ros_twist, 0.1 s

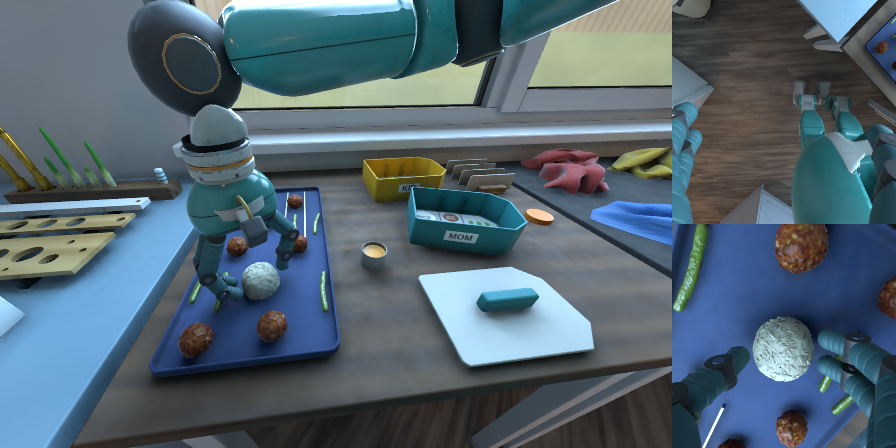R 395 -140 32, -1 -1 -100, 15 99 -1, 53, tips 0 -36 146, 12 34 147, -12 34 147. L 298 239 424, 0 0 -100, 0 -100 0, 126, tips 0 75 145, 12 -74 147, -12 -74 147. Base. Head -46 36. Camera 169 -63 267, 57 -58 -58, -72 -70 0

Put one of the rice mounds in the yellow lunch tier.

right_twist: {linear: {x: 0.000, y: 0.000, z: 0.000}, angular: {x: 0.00, y: 0.00, z: 0.00}}
right_gripper: {position: 0.044}
right_thumb: {thumb_x: 0.000, thumb_y: 0.025, thumb_z: 0.000}
right_index: {index_x: 0.000, index_y: -0.027, index_z: 0.000}
right_middle: {middle_x: 0.000, middle_y: -0.027, middle_z: 0.000}
left_twist: {linear: {x: 0.000, y: 0.000, z: 0.000}, angular: {x: 0.00, y: 0.00, z: 0.00}}
left_gripper: {position: 0.126}
left_thumb: {thumb_x: 0.000, thumb_y: 0.000, thumb_z: 0.000}
left_index: {index_x: 0.000, index_y: 0.000, index_z: 0.000}
left_middle: {middle_x: 0.000, middle_y: 0.000, middle_z: 0.000}
cmd_vel: {linear: {x: 0.000, y: 0.000}, angular: {z: 0.00}}
head: {pan: 0.00, tilt: 0.00}
